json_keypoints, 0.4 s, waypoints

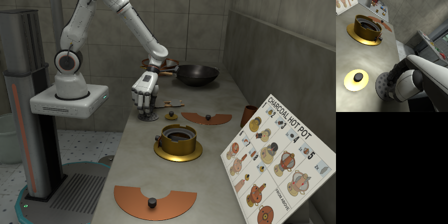R 452 6 29, 0 0 -100, -28 -96 0, 20, tips 22 45 176, 34 86 178, 9 87 178, -14 57 94, -30 55 85. Base. Camera 722 -1215 593, -13 90 -41, 99 16 4
{"arm": {"points": [452.2, 5.3, 148.8, 458.1, 25.1, 28.9, 446.7, -13.6, 28.8], "thumb": [21.8, 44.9, 176.5], "index": [33.6, 86.0, 177.8], "middle": [9.1, 87.2, 178.1], "ring": [-14.0, 57.3, 93.9], "little": [-29.9, 55.4, 84.6]}, "base": [0.0, 0.0, 0.000]}

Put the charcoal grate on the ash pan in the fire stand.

{"arm": {"points": [452.2, 5.3, 149.0, 456.1, 18.2, 29.0, 448.7, -6.7, 28.9], "thumb": [21.6, 51.8, 176.5], "index": [33.6, 78.9, 177.9], "middle": [9.1, 78.1, 178.1], "ring": [-14.1, 57.3, 94.6], "little": [-29.5, 55.5, 84.7]}}
